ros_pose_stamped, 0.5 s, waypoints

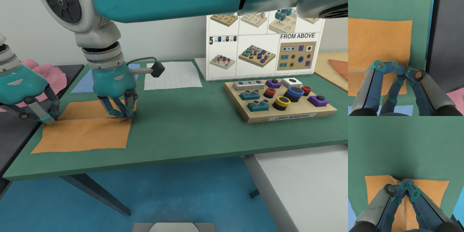R 393 116 806, 1 -2 -100, -78 63 -2, 0, tips 0 -3 124, 5 0 127, 0 5 121, -7 0 119. L 374 299 806, 1 3 -100, -77 64 1, 0, tips 0 2 124, 11 0 115, 0 -5 123, -7 0 123. Base. Head 0 46. Camera 157 0 1038, 70 0 -72, 0 -100 0
right_pose: {position: {x: 0.3934, y: 0.1157, z: 0.8062}, orientation: {x: -0.432, y: 0.902, z: -0.013, w: 0.000}}
right_gripper: {position: 0.0000}
right_thumb: {thumb_x: 0.0000, thumb_y: -0.0029, thumb_z: 0.1237}
right_index: {index_x: 0.0051, index_y: 0.0000, index_z: 0.1274}
right_middle: {middle_x: 0.0000, middle_y: 0.0048, middle_z: 0.1211}
right_ring: {ring_x: -0.0066, ring_y: 0.0000, ring_z: 0.1190}
left_pose: {position: {x: 0.3742, y: 0.2987, z: 0.8055}, orientation: {x: -0.424, y: 0.905, z: 0.013, w: 0.010}}
left_gripper: {position: 0.0000}
left_thumb: {thumb_x: 0.0000, thumb_y: 0.0017, thumb_z: 0.1244}
left_index: {index_x: 0.0110, index_y: 0.0000, index_z: 0.1153}
left_middle: {middle_x: 0.0000, middle_y: -0.0053, middle_z: 0.1235}
left_ring: {ring_x: -0.0069, ring_y: 0.0000, ring_z: 0.1229}
base: {forward: 0.0000, left: 0.0000, turn_left: 0.000}
head: {pan: 0.000, tilt: 0.801}

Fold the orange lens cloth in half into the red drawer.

right_pose: {position: {x: 0.3934, y: 0.1158, z: 0.8239}, orientation: {x: -0.432, y: 0.902, z: -0.015, w: -0.005}}
right_thumb: {thumb_x: 0.0000, thumb_y: 0.0219, thumb_z: 0.1035}
right_index: {index_x: -0.0341, index_y: 0.0000, index_z: 0.0907}
right_middle: {middle_x: 0.0000, middle_y: -0.0230, middle_z: 0.0971}
right_ring: {ring_x: 0.0163, ring_y: 0.0000, ring_z: 0.1003}
left_pose: {position: {x: 0.3742, y: 0.2992, z: 0.8235}, orientation: {x: -0.424, y: 0.905, z: 0.011, w: 0.005}}
left_thumb: {thumb_x: 0.0000, thumb_y: -0.0254, thumb_z: 0.1029}
left_index: {index_x: -0.0001, index_y: 0.0000, index_z: 0.1086}
left_middle: {middle_x: 0.0000, middle_y: 0.0278, middle_z: 0.0933}
left_ring: {ring_x: 0.0256, ring_y: 0.0000, ring_z: 0.0945}
base: {forward: 0.0002, left: 0.0000, turn_left: 0.001}
head: {pan: -0.002, tilt: 0.801}
